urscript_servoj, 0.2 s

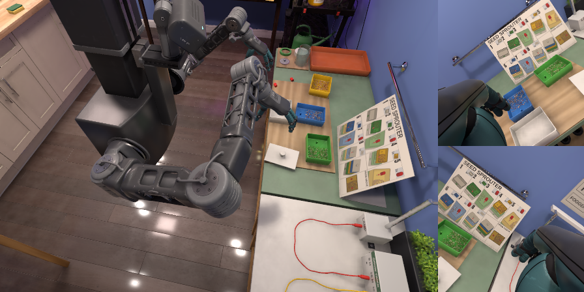R joints 110 12 -83 103 75 -97 89, 453 81 1143, 0 0 -100, 100 0 0, 96, tips 15 -12 123, 21 106 124, 4 106 125, -13 107 122. L joints -20 56 60 135 76 -101 14, 342 459 1078, 0 0 -100, -100 0 0, 96, tips 15 12 123, 21 -106 124, 4 -106 125, -13 -107 122. Torso joints 461. Base. Camera 415 -505 1775, -15 57 -81, 97 24 -2
servoj([1.9284, 0.2047, -1.4504, 1.7985, 1.3089, -1.6896, 1.5610]) # right
rq_move(0) # right
set_thumb([0.015, -0.012, 0.123]) # right
set_index([0.021, 0.106, 0.124]) # right
set_middle([0.004, 0.106, 0.125]) # right
set_ring([-0.013, 0.107, 0.122]) # right
servoj([-0.3486, 0.9723, 1.0409, 2.3618, 1.3235, -1.7659, 0.2529]) # left
rq_move(0) # left
set_thumb([0.015, 0.012, 0.123]) # left
set_index([0.021, -0.106, 0.124]) # left
set_middle([0.004, -0.106, 0.125]) # left
set_ring([-0.013, -0.107, 0.122]) # left
set_torso([0.461])
set_base([0.000, 0.000, 0.0000])

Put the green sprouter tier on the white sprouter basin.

servoj([1.9284, 0.2065, -1.4503, 1.8028, 1.3099, -1.6911, 1.5628]) # right
servoj([-0.3497, 0.9685, 1.0425, 2.3658, 1.3240, -1.7677, 0.2538]) # left
set_base([0.038, 0.002, -0.0037])
